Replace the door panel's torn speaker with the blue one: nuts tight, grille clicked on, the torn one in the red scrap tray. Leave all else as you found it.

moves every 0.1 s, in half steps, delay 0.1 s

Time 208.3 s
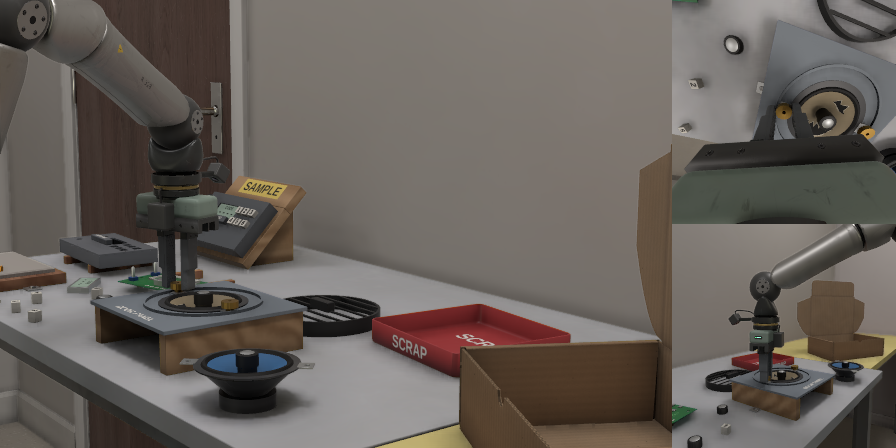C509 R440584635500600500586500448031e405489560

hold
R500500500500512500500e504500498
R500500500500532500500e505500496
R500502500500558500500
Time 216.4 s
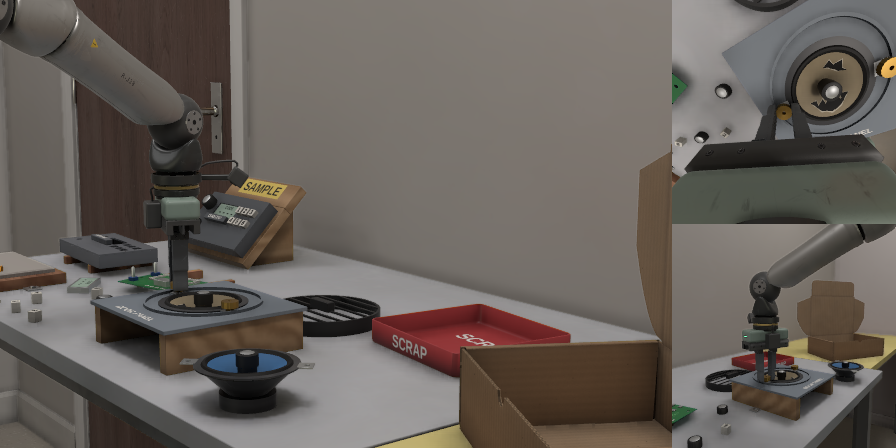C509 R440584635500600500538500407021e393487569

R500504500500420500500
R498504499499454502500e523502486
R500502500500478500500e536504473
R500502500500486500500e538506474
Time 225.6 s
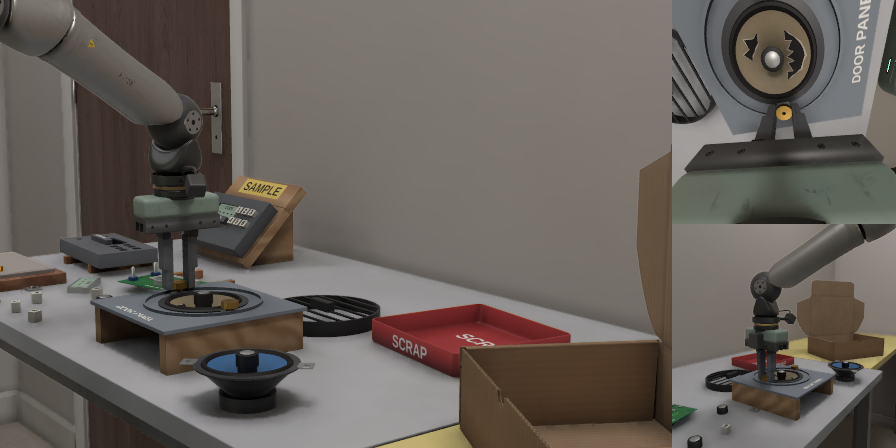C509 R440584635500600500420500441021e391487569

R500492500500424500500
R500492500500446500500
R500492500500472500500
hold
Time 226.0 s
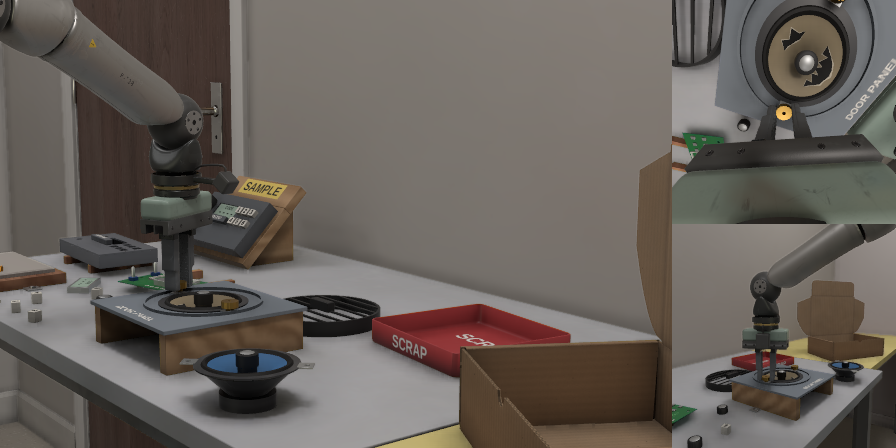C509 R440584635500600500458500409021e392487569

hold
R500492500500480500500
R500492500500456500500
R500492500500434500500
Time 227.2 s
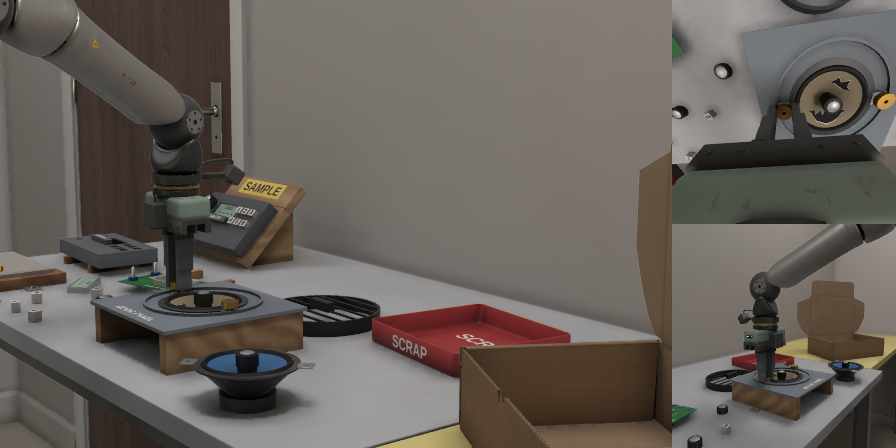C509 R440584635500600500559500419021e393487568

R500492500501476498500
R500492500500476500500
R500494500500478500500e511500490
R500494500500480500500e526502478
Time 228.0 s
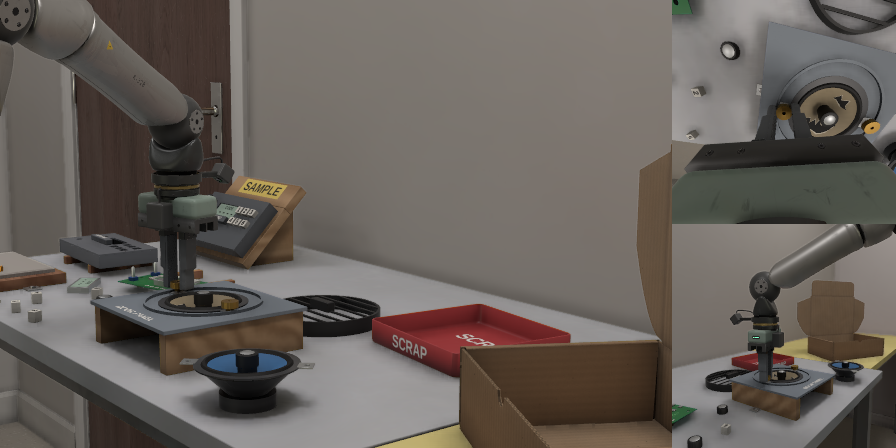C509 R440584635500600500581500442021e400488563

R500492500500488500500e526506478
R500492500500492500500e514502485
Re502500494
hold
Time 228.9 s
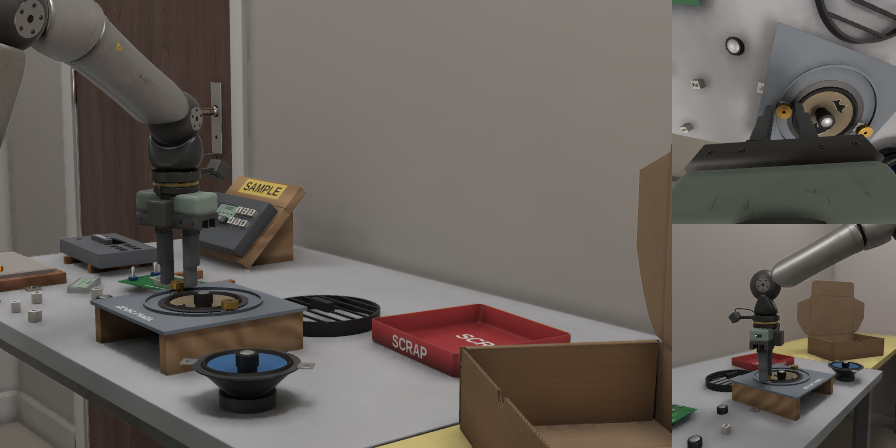C509 R440582635501600500585500448031e404489560

hold
R498504499e512502496
R500506500499504502500e519504493
R501504498499522502500e511504498
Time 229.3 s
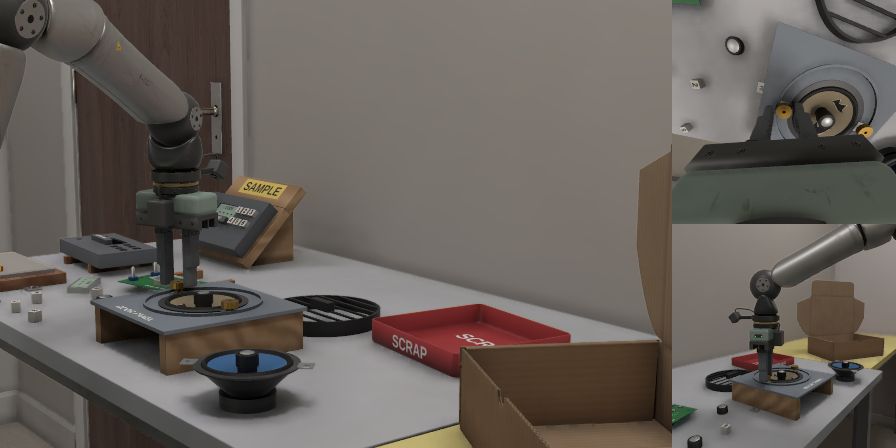C509 R440583635501600500585500448031e405489559

R500502500500546500500
R500500500501572498500
R500500500500590500500
R500500500500596500500
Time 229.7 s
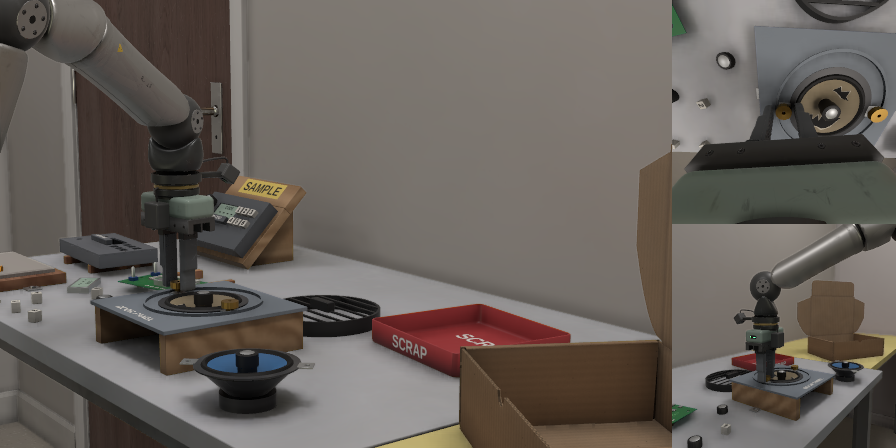C509 R440584635500600500564500423031e404489560

R500500500500598500500
R500498500500598500500
R500498500500598500500
R500500500500598500500
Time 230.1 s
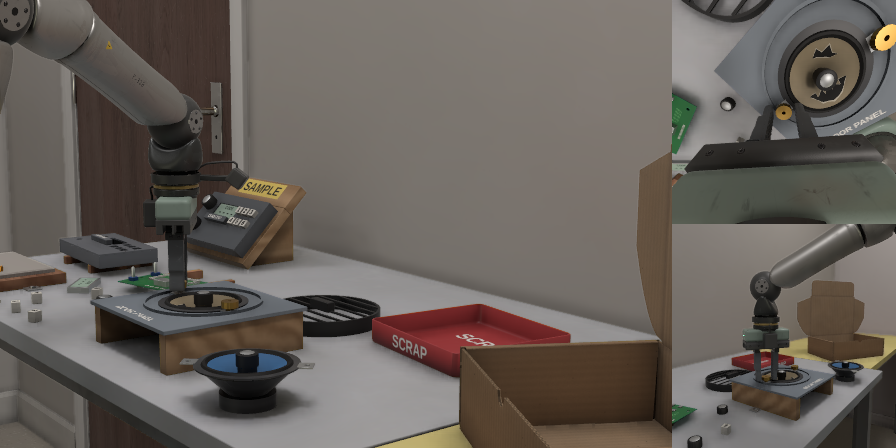C509 R440583635500600500495500400031e399488563

R500500500500600500500
R500500500500600500500
R500500500500598500500
R500500500500598500500
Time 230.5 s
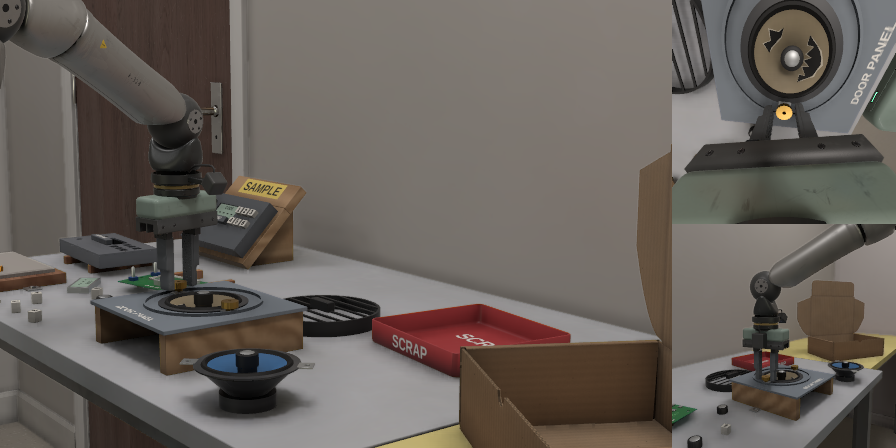C509 R440583635500600500428500431031e397487565

R500500500500598500500
R500500500500598500500
R500500500499594502500
R500500500499576502500
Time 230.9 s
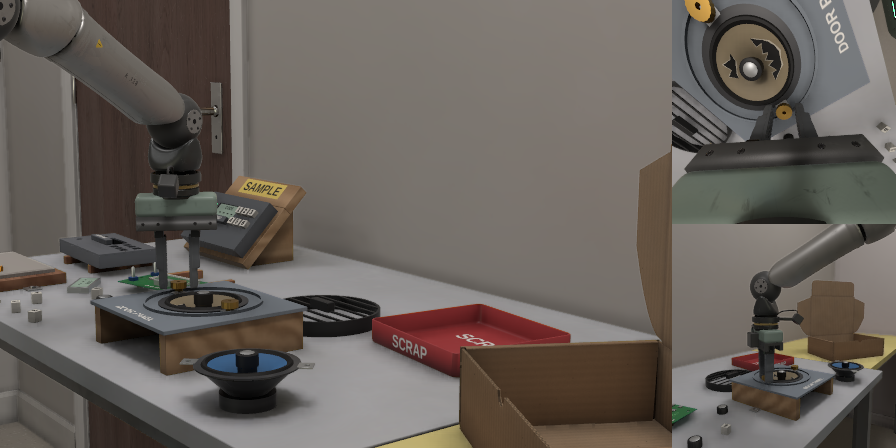C509 R440583635500600500400500498031e395487566

R500500500500554500469
R500500500501528498500
hold
hold
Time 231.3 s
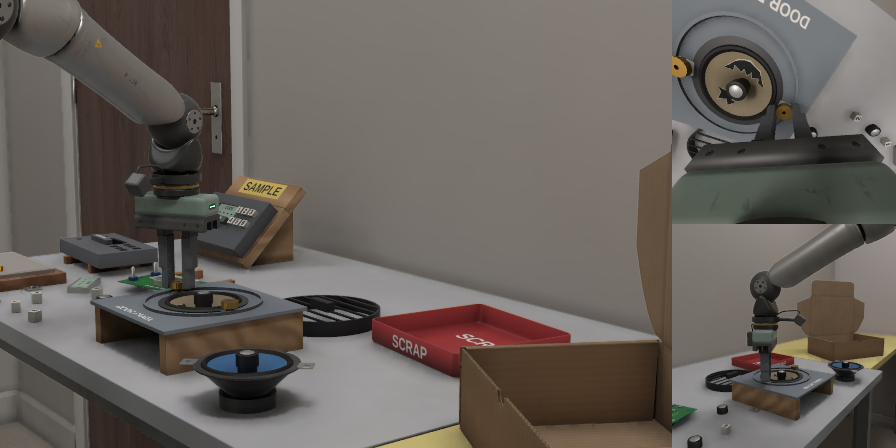C509 R440583635500600500408500539021e394487567

R500500500500494500500
R500500500500476500500
R500500500500454500500
R500500500500430500500
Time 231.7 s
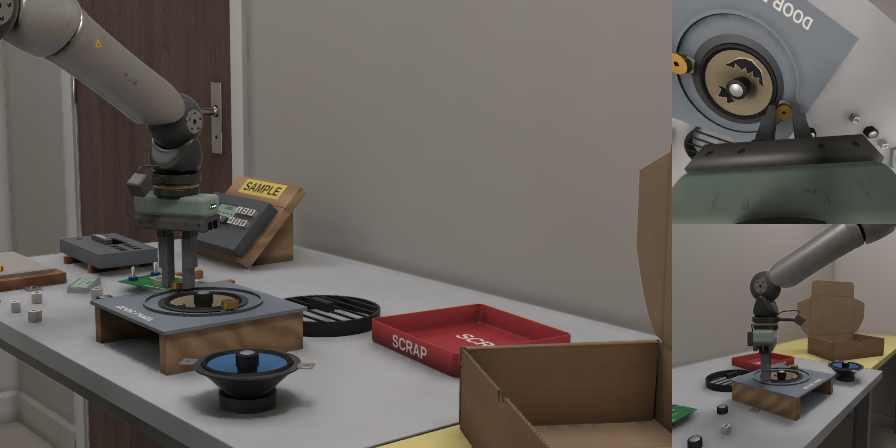C509 R440583635500600500405500532021e395487567

R500500500500410500500
R500500500500402500500e512502493
R500498500500402500500
R500498500500402500500
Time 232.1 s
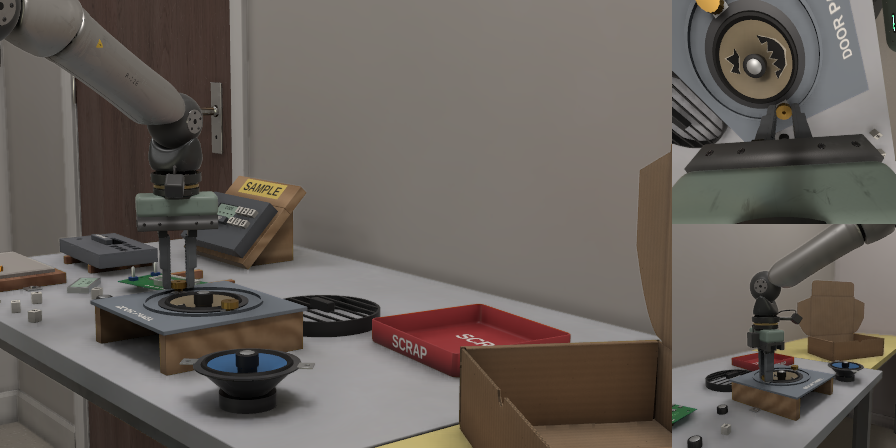C509 R440583635500600500404500470021e396487566

R500496500500406500500
R500496500500424500500
R500496500500446500500
R500498500500472500500
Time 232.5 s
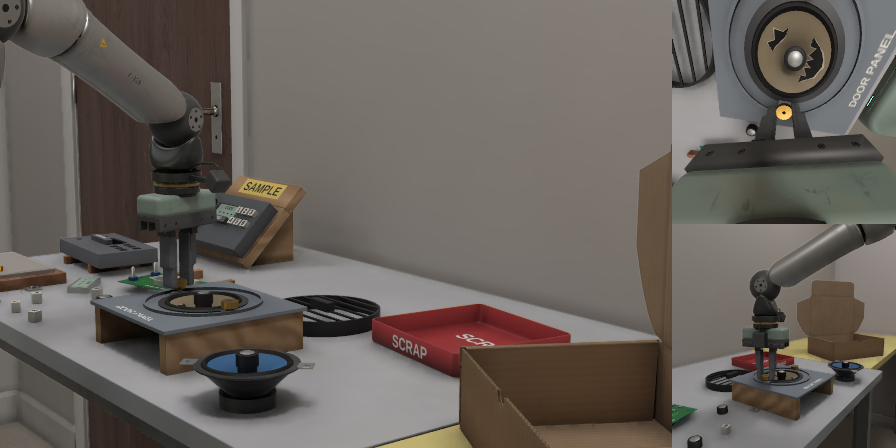C509 R440583635500600500444500417021e397487565

hold
hold
R500498500
R500490500500502500500
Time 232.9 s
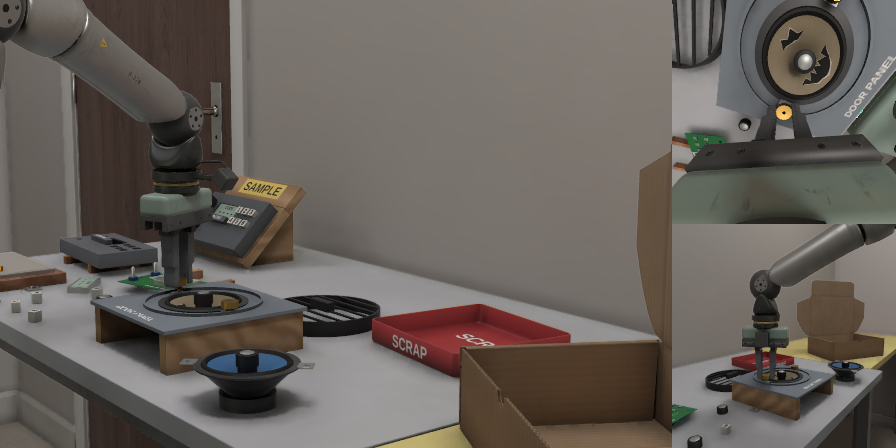C509 R440583635500600500455500411021e397487565

R497480498500510500500
R489480491500532500500
R483486486500558500500
R476494485500582500500
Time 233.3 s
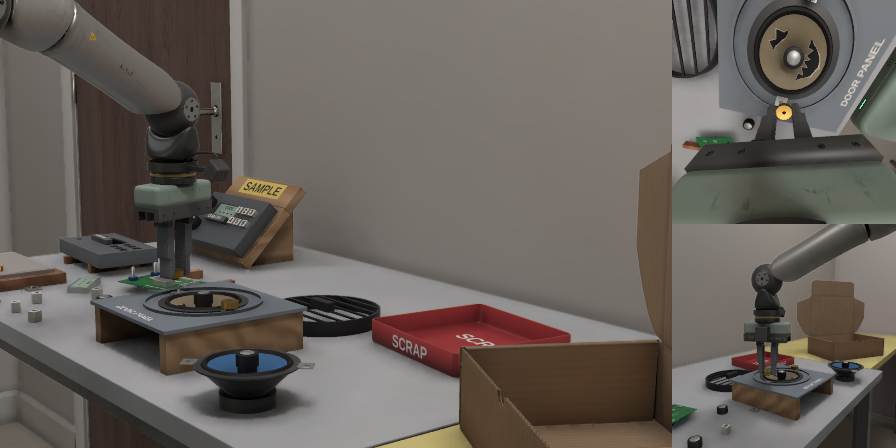C509 R439579634500600500440500420021e393487564

R473498483500598500500
R472500480500602500500
R474500481500604500500
R474500481499606502500
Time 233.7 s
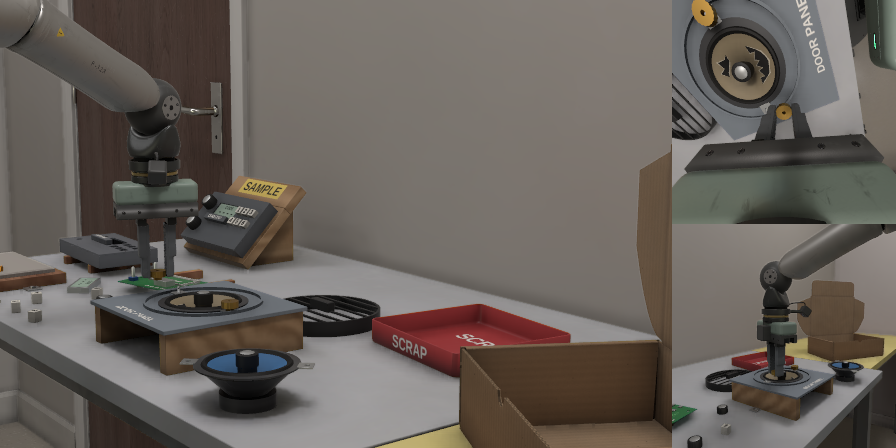C509 R433579630500600500402500481021e383485564

R474500481499604502500
R474500481500604500500e448500503
R474504481500602500500e446502506
R479512484500592500500e462502507
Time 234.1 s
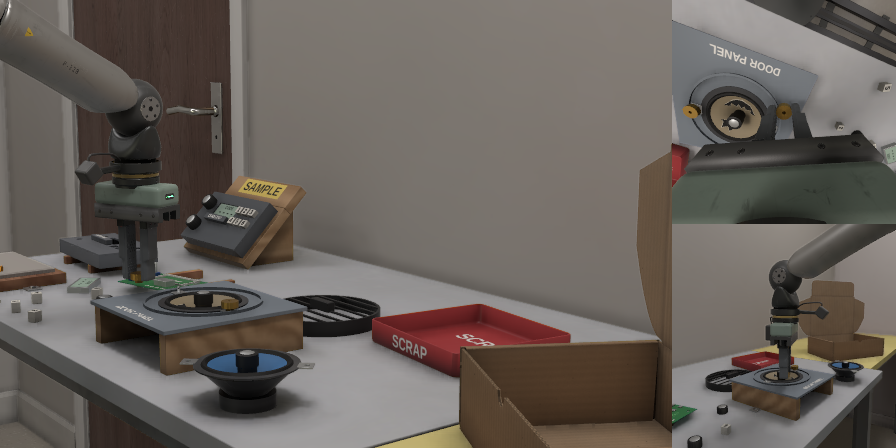C509 R427579626500600500418500557021e373485564

R485520490499578502500e482502505
R492524495499550502500
R498522499500522500500
R500516500
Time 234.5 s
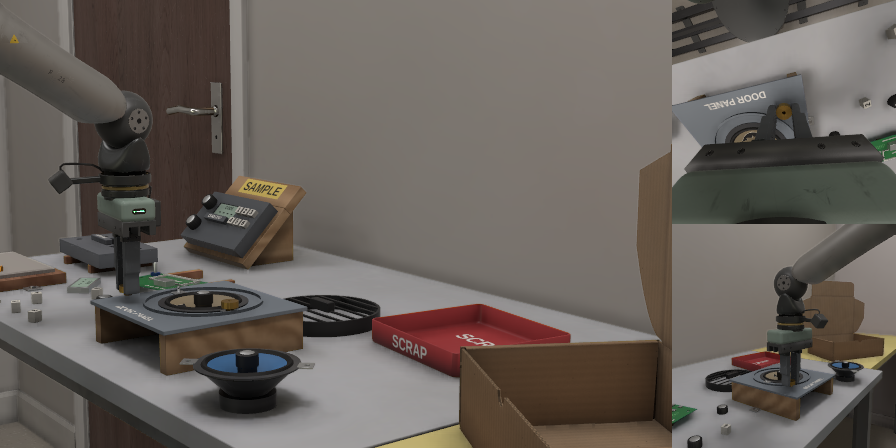C509 R425583624500600500454500589021e368486565

R500510500
R500506500
hold
R500504500500500500500
hold
R500504500500500500510
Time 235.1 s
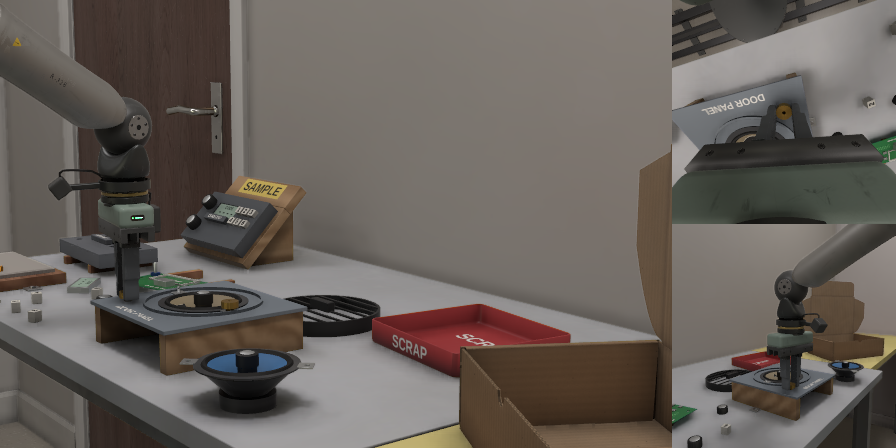C509 R424584624500600500455500589021e369485565

hold
hold
hold
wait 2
Re486502510
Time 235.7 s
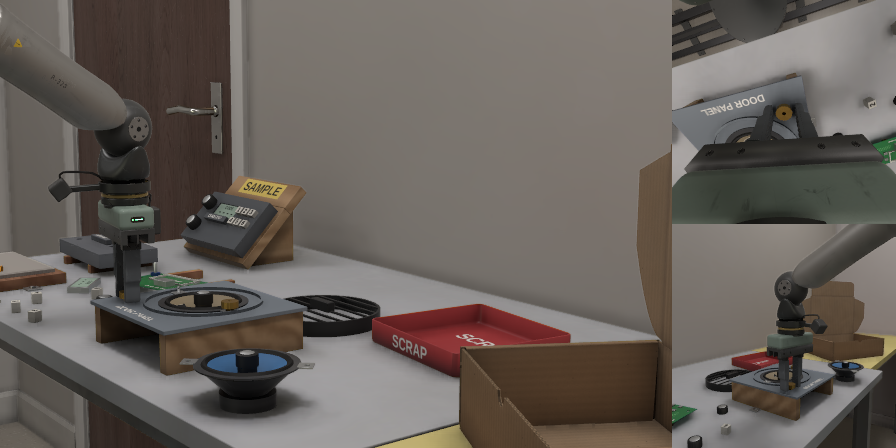C509 R424585624500600500455500589031e370485565

Re479504518
Re479504518
Re478504519
R500494500500500500503e476504518
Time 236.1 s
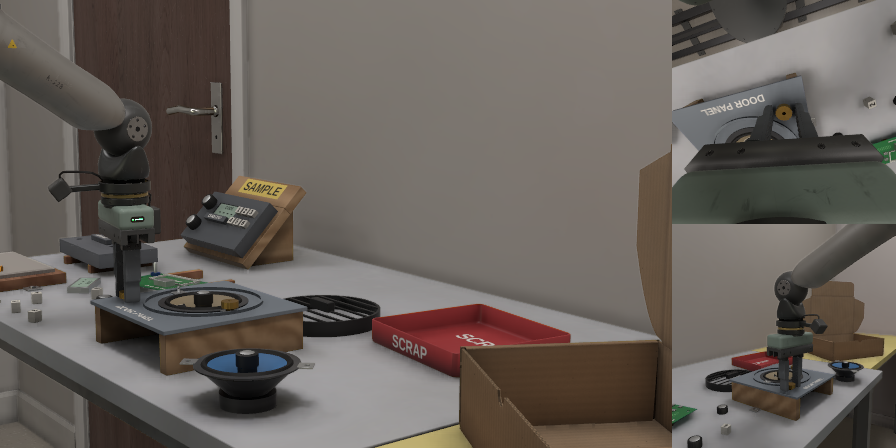C509 R425585624500600500455500589031e366486568

R500480500e474504512
R506470499500508500500e477504506
R519470493500530500500e485504509
R530478486500556500500e492504516
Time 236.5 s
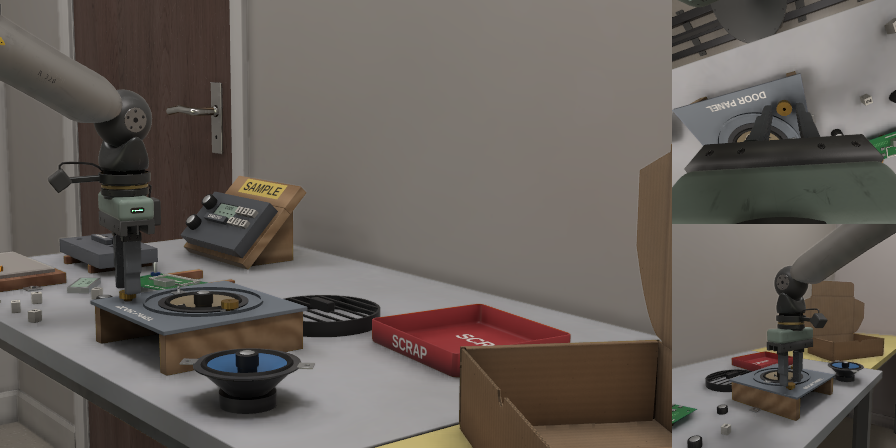C509 R425581624500600500457500590034e361487571

R540488483500584500500e497506527
R544496480500604500500e501508539
R546500480500610500500e500510548
R545500479500612500500e498516558
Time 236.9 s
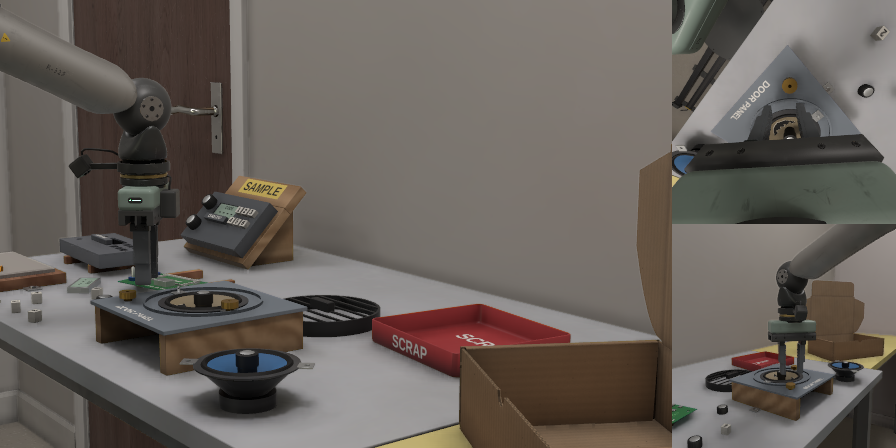C509 R433578620500600500515500599034e360488576

R544502480500612500500e496522569
R545500482500612500500e498528577
R545500482500612500500
R545500482500612500500
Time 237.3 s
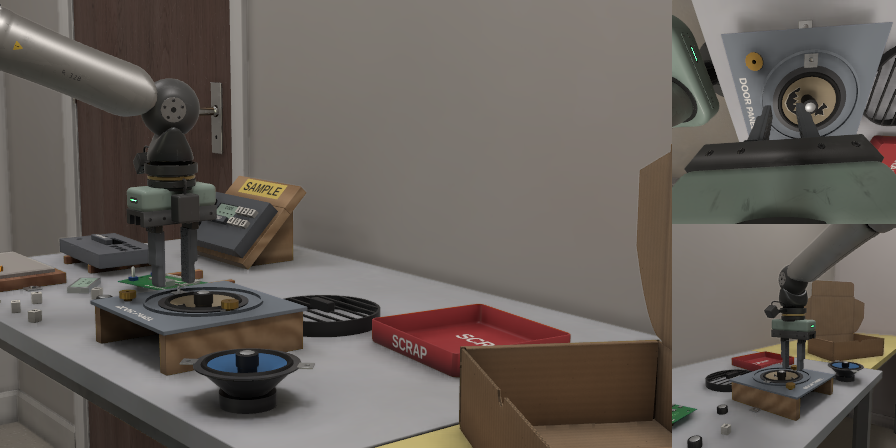C509 R443578616500600500584500554034e360493591

R545500482498610499500
R544500480498610499500
R545500479500610500500
R544500480501600498500
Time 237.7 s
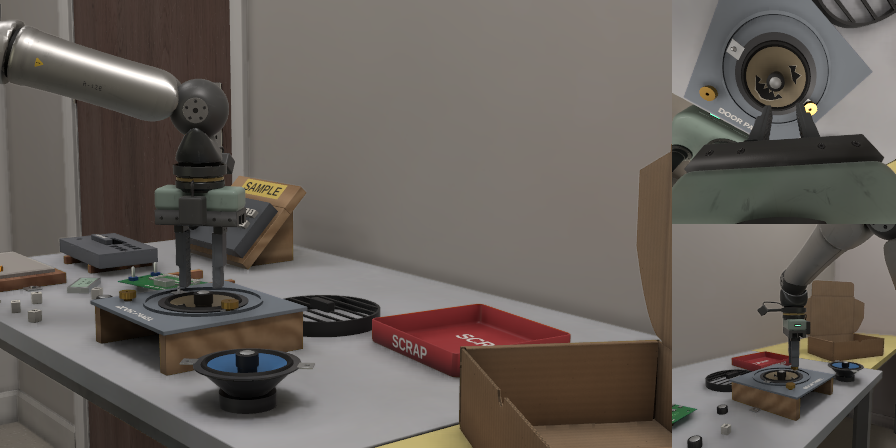C509 R453578612500600500596500472034e364502609

R539502484500574500500
R526500488500546500500
R514500493500520500500
hold
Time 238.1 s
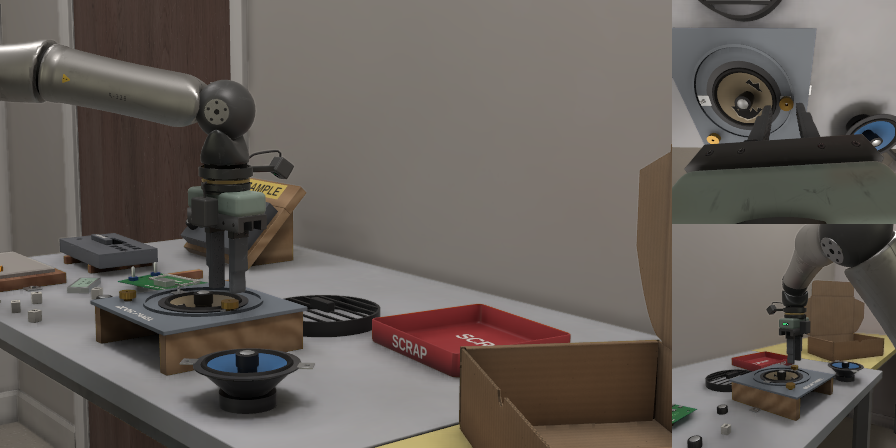C509 R461578608499600500565500424034e372509620

hold
R500510500
R500520500
R500522500
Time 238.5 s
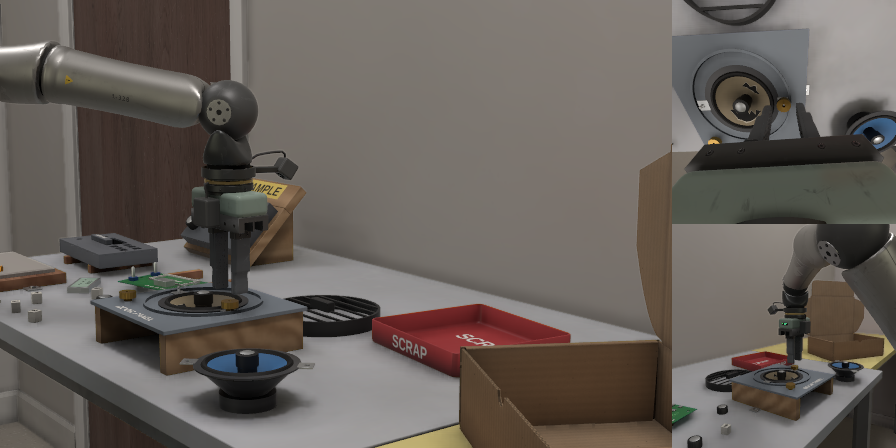C509 R461579608500600500564500423034e372510620

R500520500
R500516500
R498510499
hold
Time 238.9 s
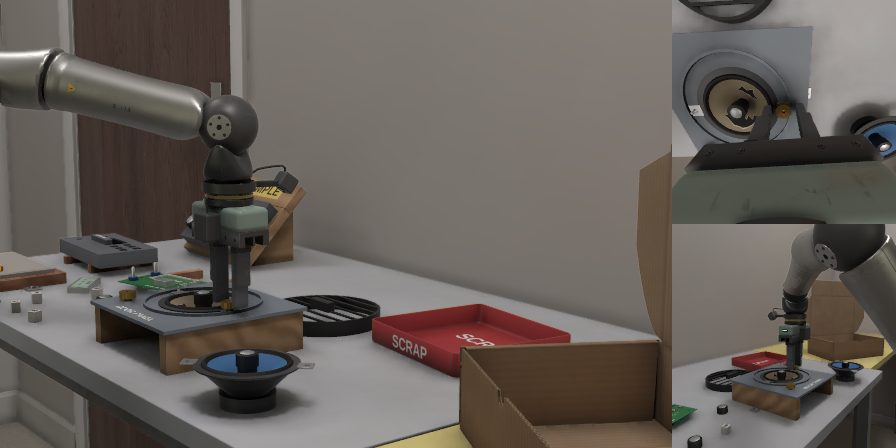C509 R461583608500600500564500423034e373510621

hold
R502500501500502500466
hold
hold
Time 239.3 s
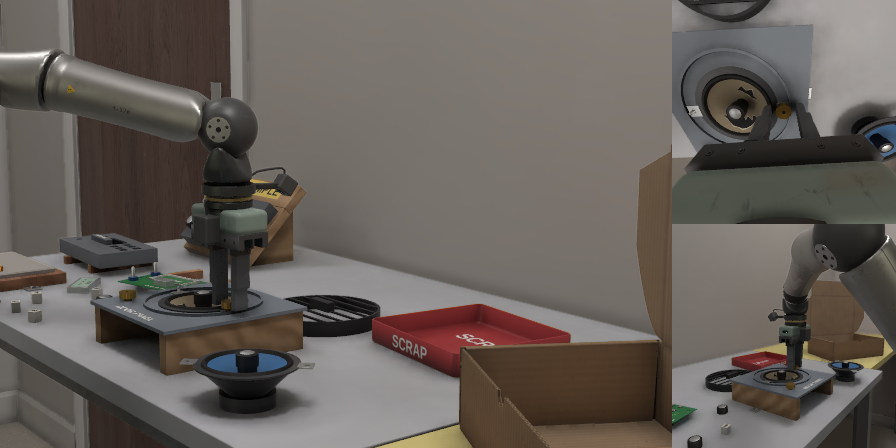C509 R461584607500600500563500423025e373511621

R500500500
R500500500498496499500
R500500500498478499500
R500500500500454500500
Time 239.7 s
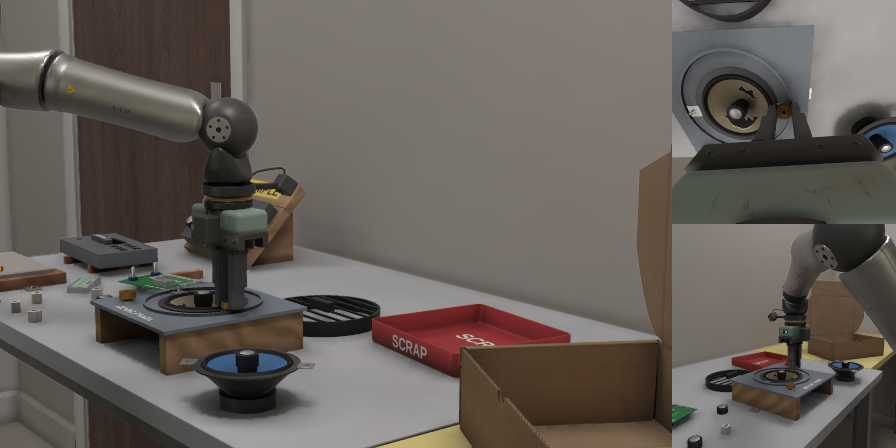C509 R461584608499600500565500424021e373511621

R500500500501428498500e500466462
R500500500501406498500
R500500500500398500500
R500500500500398500500
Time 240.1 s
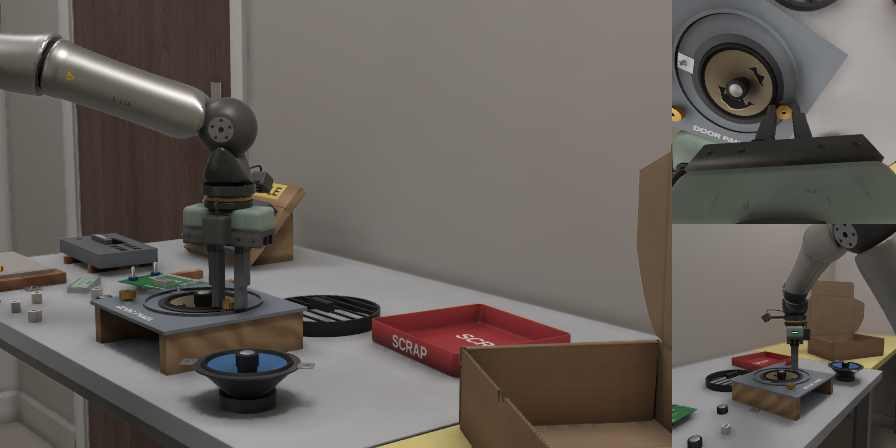C509 R461584608500600500596500474021e374503613

R500500500500396500500
R500500500500396500500
R500500500502398501500
R500500500502398501500
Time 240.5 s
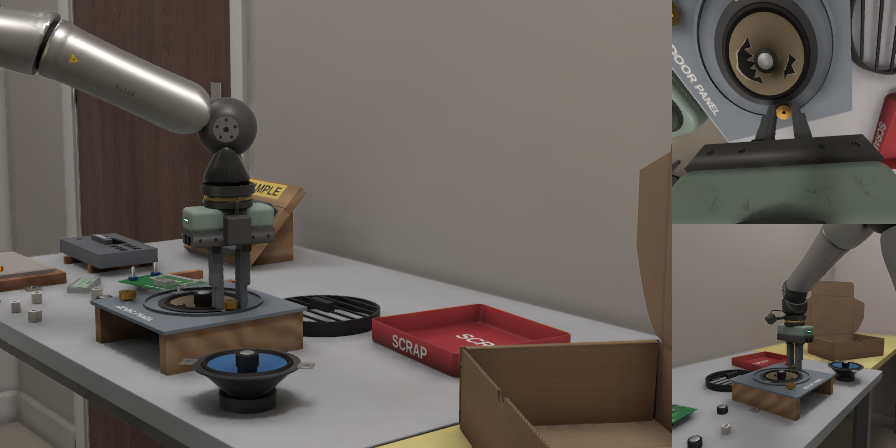C509 R461584608500600499587500550021e376494599

R500500500502398501500e525476431
R500500500502398501500
R500500500502398501500
R500500500502396501500
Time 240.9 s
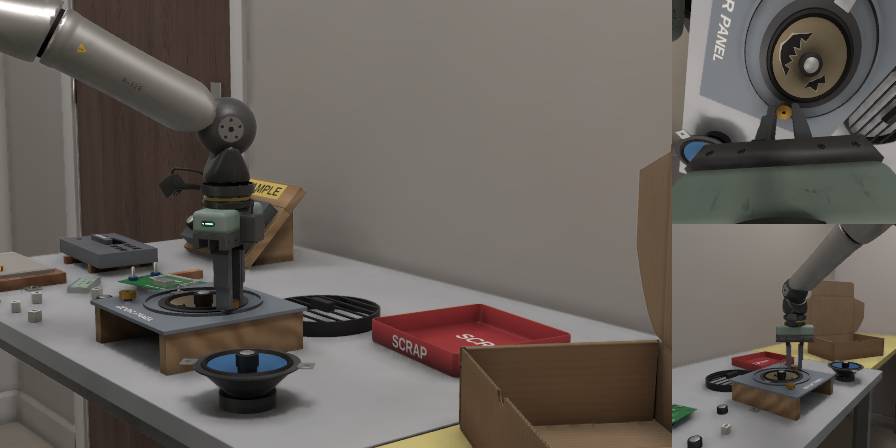C509 R461584608500600500527500596021e381489584

R500500500502396501500e516492468
R500500500500398500500
R500500500500398500500
R500500500500396500500e511496483
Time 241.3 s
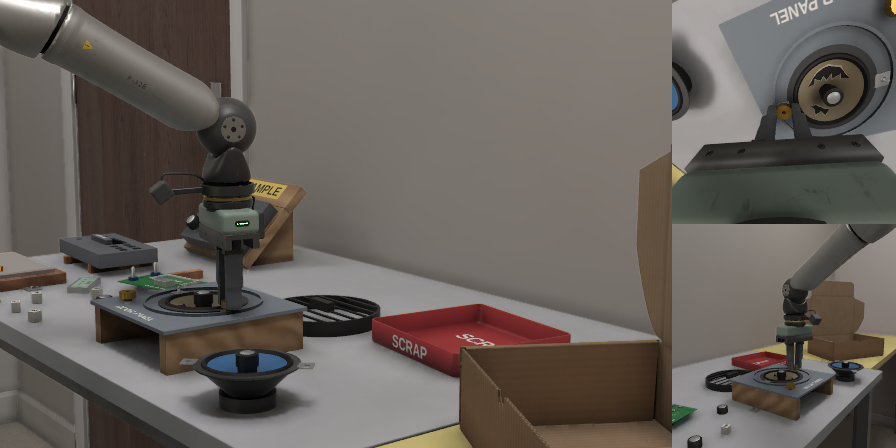C509 R461584608500600500451500587021e384487578

R500500500500396500500
R500500500500396500500
R500500500500398500500
R500500500500398500500
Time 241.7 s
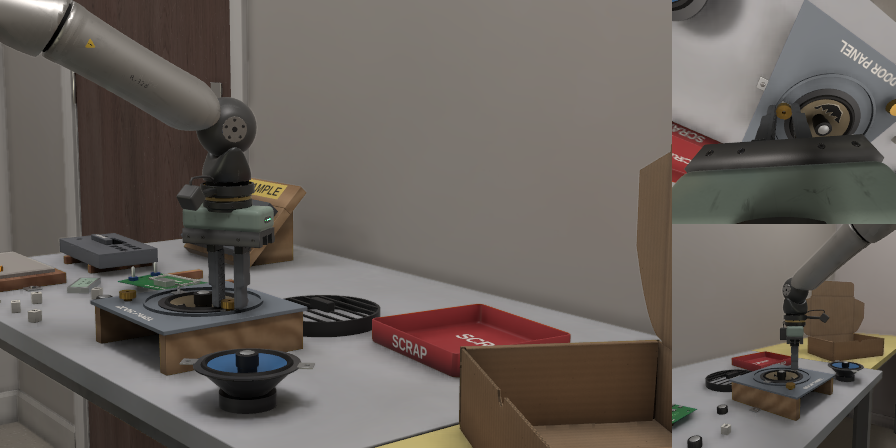C509 R461584608500600500404500527021e386487575

R500500500500396500500
R500500500500396500500
R500500500500396500500e497502508
R500500500500400500500
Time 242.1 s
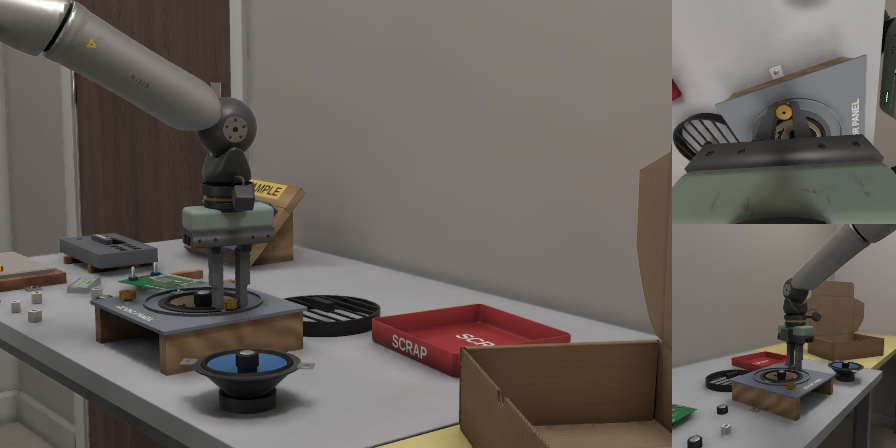C509 R461584608500600500413500451021e386487574

R500500500500418500500
R500500500500442500500
R500500500500468500500
hold
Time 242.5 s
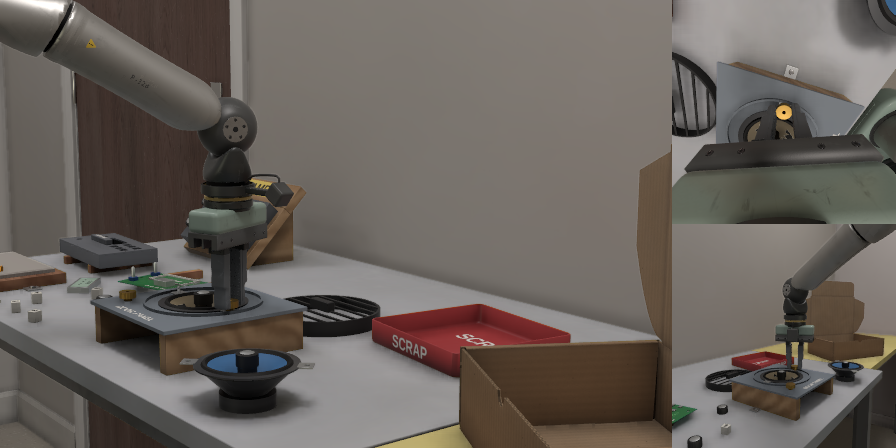C509 R461584608500600500451500413021e386487574

hold
R500500500500500500510
hold
hold
